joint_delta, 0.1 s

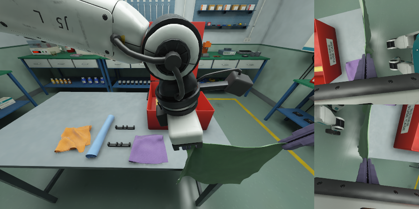R joints 116 91 -84 126 -73 103 -52, 331 -371 1051, 20 11 -97, 98 -1 20, 2. L joints 133 10 -102 110 -58 60 1, 332 -81 1050, 13 -26 -96, -99 0 -13, 2. Torso joints 332. Base. Head 0 36. Camera 157 0 1317, 81 0 -59, 0 -100 0

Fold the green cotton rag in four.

R484470494471481484494498 L481500492467494511468498 B500500500 E500501
